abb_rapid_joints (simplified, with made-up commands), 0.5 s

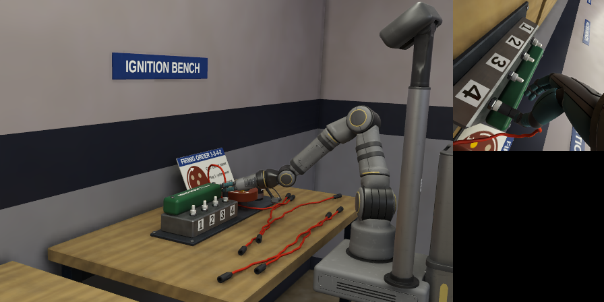R joints 64 24 56 126 -39 -34 -66, 577 -33 129, 88 -34 -34, 39 92 10, 38, tips 11 14 104, 18 64 105, 4 65 105. Torso joints 525. Base. Camera -278 1508 556, 49 -86 -16, -87 -50 3
MoveAbsJ [64.4,23.9,56.1,125.7,-39.2,-33.6,-65.8], v10, fine, tool0;
g_MoveTo 37.8;
Set_thumb [11.1,14.4,104.3];
Set_index [18.3,64.4,105.4];
Set_middle [4.1,65.1,105.5];
Set_torso [525.4];
Set_base [0.0,0.0,0.0];

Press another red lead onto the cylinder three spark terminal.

MoveAbsJ [73.7,13.4,74.3,125.1,-35.2,-13.6,-37.5], v150, fine, tool0;
g_MoveTo 43.0;
Set_thumb [12.6,11.9,104.8];
Set_index [17.9,66.7,105.3];
Set_middle [3.1,67.1,105.4];
Set_base [-0.1,-0.1,0.0];
